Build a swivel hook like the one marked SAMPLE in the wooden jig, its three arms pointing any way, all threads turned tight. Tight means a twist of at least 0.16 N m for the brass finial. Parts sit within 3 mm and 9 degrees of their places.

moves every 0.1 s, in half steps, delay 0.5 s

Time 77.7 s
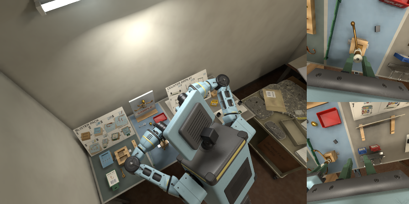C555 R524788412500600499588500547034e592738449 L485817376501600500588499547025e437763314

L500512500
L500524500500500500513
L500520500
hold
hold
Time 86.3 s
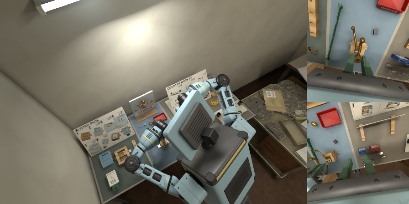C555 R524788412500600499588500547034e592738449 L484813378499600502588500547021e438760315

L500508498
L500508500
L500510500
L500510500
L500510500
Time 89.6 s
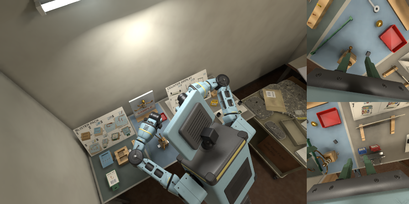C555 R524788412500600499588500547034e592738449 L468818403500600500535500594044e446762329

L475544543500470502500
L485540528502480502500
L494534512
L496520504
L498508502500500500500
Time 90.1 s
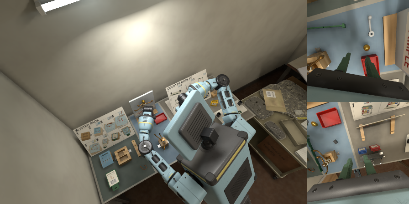C555 R524788412500600499588500547034e592738449 L457828422501600499486501599044e462768345

hold
hold
hold
hold
hold
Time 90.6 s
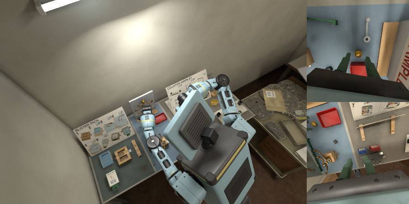C555 R524788412500600499588500547034e592738449 L455835426500600500477500597044e469772350

L502528502
L504554502
L504554502
L500532500
L500516500
hold
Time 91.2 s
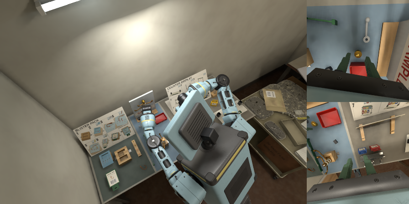C555 R524788412500600499588500547034e592738449 L455837426500600500477500597044e471773351

hold
L500500500502500500477
hold
hold
hold
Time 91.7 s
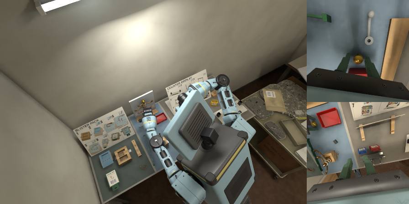C555 R524788412500600499588500547034e592738449 L455846426500600500477500597044e475777353

hold
hold
L500470502
L502438500500502500500
L504406490500508500500e453446481
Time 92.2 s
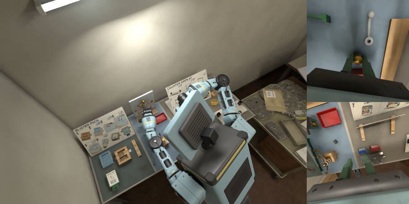C555 R524788412500600499588500547034e592738449 L455846426500600501477500597026e473777352

L511390480498514500500e445436466
L519396464498526500500e437442454
L529420449498538500500e435458446
L536430439500548498500e438464442
L544448425498558498500e442474438
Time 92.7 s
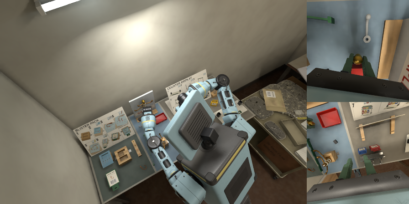C555 R524788412500600499588500547034e592738449 L456834425500600501480499598026e467771349

L550462413498568498500e446480439
L555470407498572498500
L555474407498572500500
L555482405498572500500
L552486411498570498500
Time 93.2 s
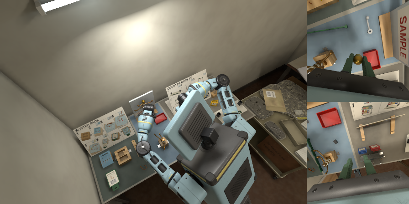C555 R524788412500600499588500547034e592738449 L465812409500600501523499597026e451759335

L544496423496562498500e479496461
L536506439498550500500
L523516463498530500500
L512520482498514498500
L504514496
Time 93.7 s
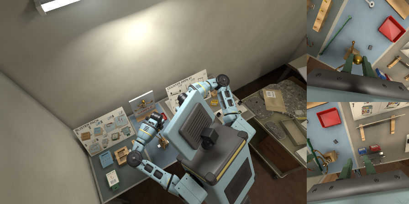C555 R524788412500600499588500547034e592738449 L478806387500600501573499568026e440758319

L500506500500502500500
L500500500
hold
hold
hold
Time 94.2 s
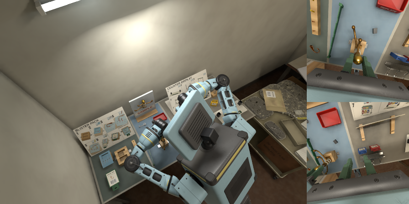C555 R524788412500600499588500547034e592738449 L484810378501600500588499547026e438759315

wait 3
L502504498
L504506494
L504506494
L502506494
L502506494
L502504496
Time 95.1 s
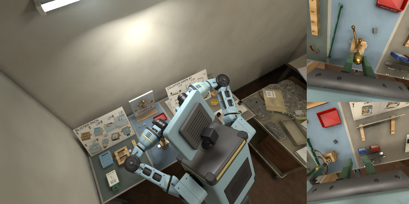C555 R524788412500600499588500547034e592738449 L484810378501600500588499547026e438759315

L502504498
L500506498
L500506500
L500508500
L500508500
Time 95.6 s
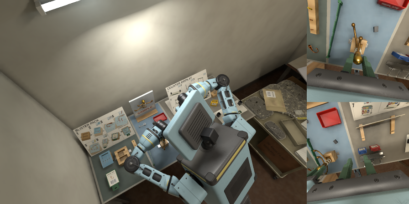C555 R524788412500600499588500547034e592738449 L484812376501600500588499547026e437760314

L500508500
L500508500
L500508500
L500500500
hold
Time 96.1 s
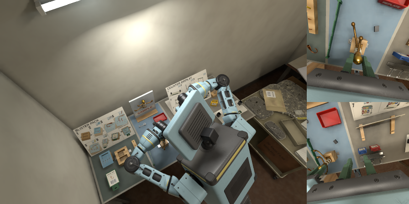C555 R524788412500600499588500547034e592738449 L485814376501600500588499547026e437761314

hold
hold
hold
hold
L500500500500512500500
